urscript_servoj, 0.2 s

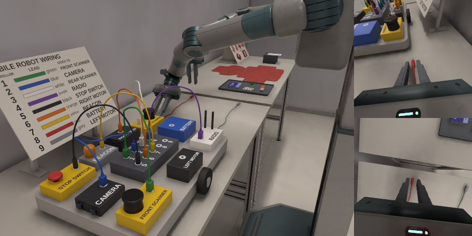R joints 81 31 -99 82 78 -83 -37, 678 -237 97, 0 -17 -99, -100 -1 0, 25. L joints 76 -3 -125 49 73 -99 -30, 679 185 36, 0 79 -62, 100 0 0, 25. Torso joints 831. Base. Camera 47 1236 542, 41 -83 -39, -90 -45 0
servoj([1.4162, 0.5369, -1.7279, 1.4307, 1.3622, -1.4554, -0.6395]) # right
rq_move(205) # right
servoj([1.3256, -0.0579, -2.1780, 0.8565, 1.2782, -1.7358, -0.5231]) # left
rq_move(205) # left
set_torso([0.831])
set_base([0.000, 0.000, 0.0000])

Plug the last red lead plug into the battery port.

servoj([1.3058, -0.0435, -2.1833, 0.8443, 1.2622, -1.7133, -0.5299]) # left
set_base([0.000, 0.000, -0.0001])
